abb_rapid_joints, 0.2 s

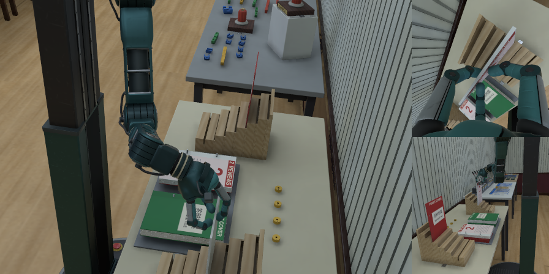R joints 71 20 96 62 -84 120, 377 -376 1054, 46 0 -89, -89 -1 -46, 20, tips 0 -5 147, 21 12 136, -22 13 137. Torso joints 819. Base. Camera 445 -1264 1900, -10 82 -57, 99 16 6
MoveAbsJ [71.3,19.6,95.9,62.0,-84.4,120.5], vmax, fine, tool0;
g_MoveTo 19.7;
Set_thumb [0.0,-4.6,146.6];
Set_index [21.3,12.3,136.4];
Set_middle [-21.8,12.6,136.6];
Set_torso [819.4];
Set_base [0.0,0.0,0.0];

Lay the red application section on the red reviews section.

MoveAbsJ [71.2,20.1,97.4,61.8,-85.2,122.4], vmax, fine, tool0;
g_MoveTo 23.7;
Set_thumb [0.0,15.0,131.6];
Set_index [19.3,11.3,136.4];
Set_middle [-18.8,11.6,136.5];
Set_base [-0.1,0.0,0.0];
